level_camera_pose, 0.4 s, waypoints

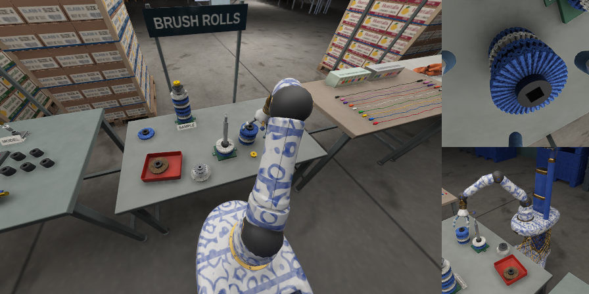R 199 590 640, -22 95 22, -69 -31 66, 132, tips 0 -74 146, 64 37 146, -64 37 147. Base. Head -17 50. Camera 723, 0 77 64, 100 0 0
R550647410478595522431469566132t500500500i500500500m500500500 B500500500 E500500

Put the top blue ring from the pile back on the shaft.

R550655410478595522433469567132t500502500i498499500m501499500
